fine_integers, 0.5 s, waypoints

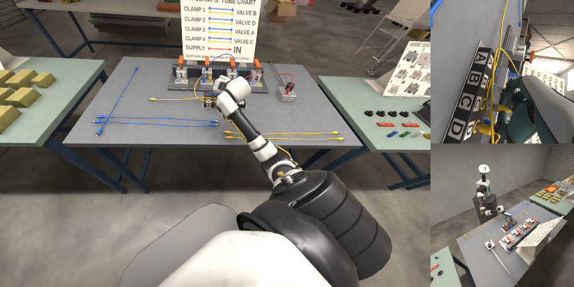R 558 -485 69, 33 -71 -61, 90 43 0, 1, tips 16 34 106, 22 56 109, 6 45 62, -11 43 55, -22 42 50. Base. Camera 101 -51 504, 43 -38 -82, -59 -80 6
55754,-48462,6920,12322,19485,-6068,128,1586,3446,10633,2201,5605,10866,620,4543,6196,-1059,4336,5521,-2211,4222,5011,0,0,0

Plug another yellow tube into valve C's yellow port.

56949,-48898,7151,12579,17235,-5585,12,1852,4400,10177,2097,4611,10285,618,4509,6211,-1013,4342,5488,-2223,4219,4983,5,1,0
